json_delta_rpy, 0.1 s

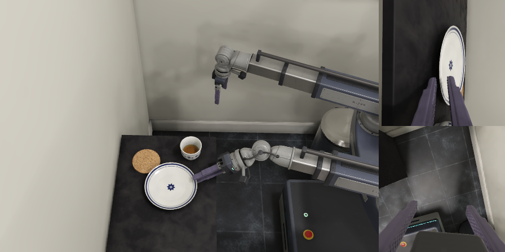R 629 -384 748, 1 0 -100, -37 -93 0, 80. L 722 97 886, 87 24 -42, 41 11 91, 16. Camera 722 825 2270, 2 -56 -83, -100 -3 -1

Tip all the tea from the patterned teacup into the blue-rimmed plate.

{"left": {"position": {"x": -5.9, "y": -1.4, "z": 1.9}, "rotation": {"roll": 0.0, "pitch": -0.5, "yaw": 0.0}, "grip": 0.27}}
